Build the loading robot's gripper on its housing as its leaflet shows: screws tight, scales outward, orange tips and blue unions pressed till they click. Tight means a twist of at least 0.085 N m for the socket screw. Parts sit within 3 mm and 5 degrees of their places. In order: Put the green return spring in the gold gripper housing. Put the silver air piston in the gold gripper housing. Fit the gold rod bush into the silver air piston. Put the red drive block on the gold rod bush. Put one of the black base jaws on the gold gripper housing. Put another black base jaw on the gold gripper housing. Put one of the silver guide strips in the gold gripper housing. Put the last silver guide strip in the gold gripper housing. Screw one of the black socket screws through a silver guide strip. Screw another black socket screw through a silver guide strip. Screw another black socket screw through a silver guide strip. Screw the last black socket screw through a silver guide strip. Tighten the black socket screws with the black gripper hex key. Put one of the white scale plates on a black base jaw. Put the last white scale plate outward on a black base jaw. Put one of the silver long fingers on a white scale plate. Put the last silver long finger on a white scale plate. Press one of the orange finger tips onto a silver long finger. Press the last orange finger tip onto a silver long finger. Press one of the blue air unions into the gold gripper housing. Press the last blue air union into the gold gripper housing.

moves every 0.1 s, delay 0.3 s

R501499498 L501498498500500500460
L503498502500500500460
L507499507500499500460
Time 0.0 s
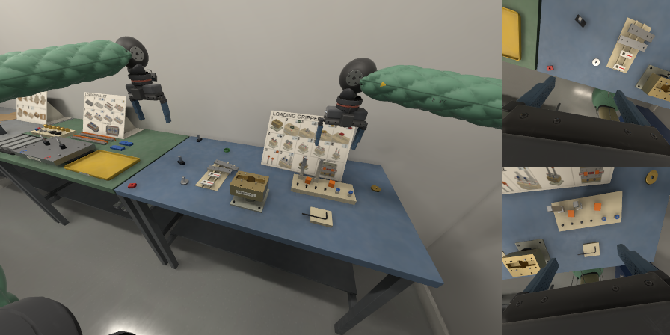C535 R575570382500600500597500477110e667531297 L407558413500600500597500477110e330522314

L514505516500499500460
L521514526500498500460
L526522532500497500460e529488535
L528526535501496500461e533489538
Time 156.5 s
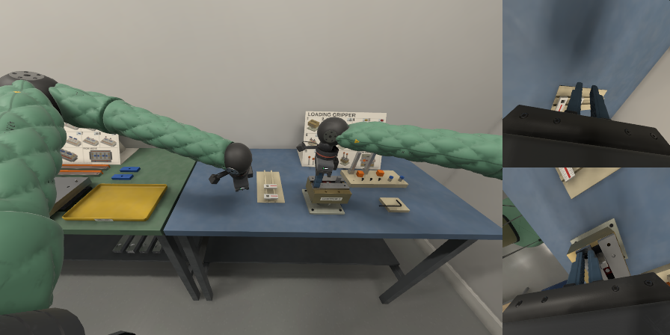C535 R564607373500600500527500596012e667546300 L491610379501587550481451585016e371523357

hold
hold
hold
hold
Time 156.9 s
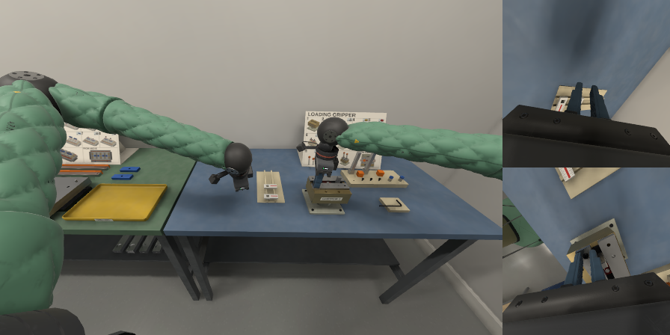C535 R564607373500600500527500596014e667546300 L491610378501587550481451585016e371523357

R500491499
R500483499500498500500
R503475500500487500500e499489500
R508469503500475500500
R515473506500466500500
R521481509500461500500
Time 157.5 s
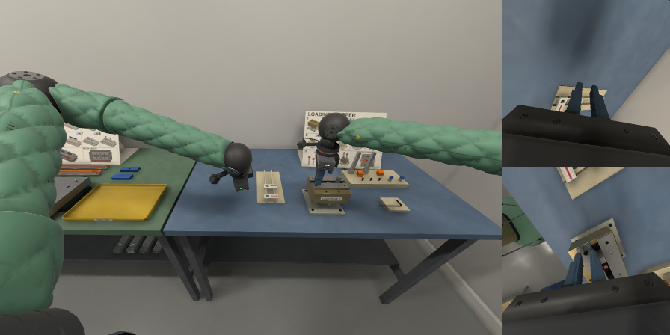C535 R564603373500600500523500597014e667545300 L491610378501587550481451585016e371523356

R525490511500460500500
R525495511500460500500
R524498510500459500500e504505495
R522501509500459500500e503504496
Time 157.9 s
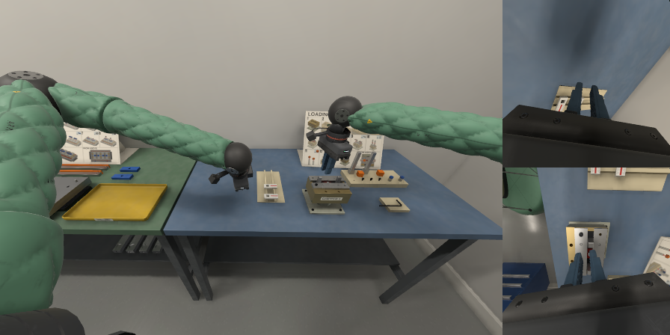C535 R571593376500600500471500596014e669541297 L491610379501587550481451585016e371523357

R521502509501459500500
R522502509501459500500
R521503508500460500500
R519504509500460500500
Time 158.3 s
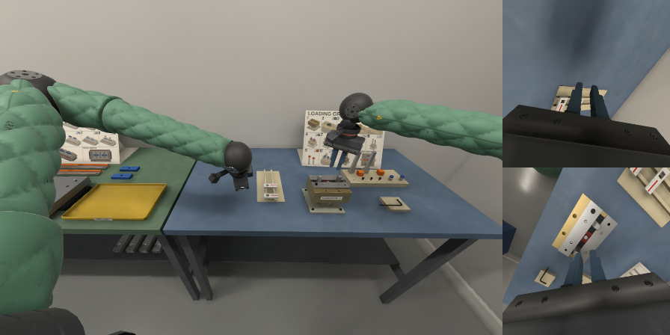C535 R582592381500600499420500560014e671541293 L491609378500587550481451585016e371523356

R519505509500459500500e500506501
R519505508500460500500
R519505507500459500500
R518506507501459500500
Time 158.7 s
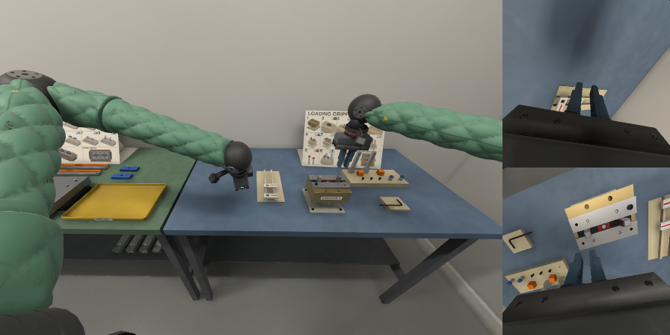C535 R591594386499600499400499502014e673545290 L491609378500587550481451585016e371523356

R518505508501460500500
R518505508500459500500e499505502
R517506508500460500500e499504502
R517506508500460500500e499505502
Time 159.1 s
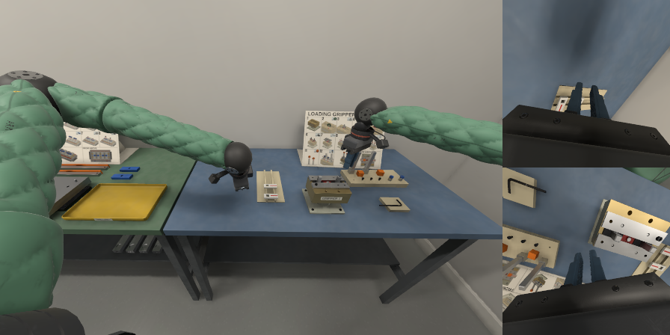C535 R600598389500600500418500443014e675548288 L491610378500587550481451585016e371523356

R518507508500460500500
R518508507500460500500
R519508508501459500500
R518508508501460500500
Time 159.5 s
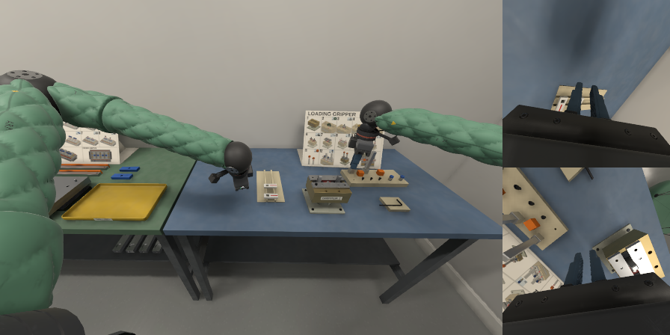C535 R608600393500600499466499406014e676549287 L491609378500587550481451585016e371523356

R518508508500460500500e497505505
R519509508500459500500e496504507
R519509509500460499500
R520511509500459500500
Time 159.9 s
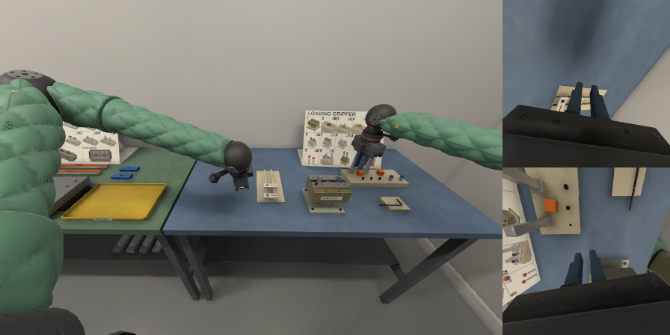C535 R616605397500600500528500404014e676552286 L491609378500587550482451585016e371523356

R521512510500459500500
R521513509501460500500
R520514509501463500500e496506507
R520516509500465500500
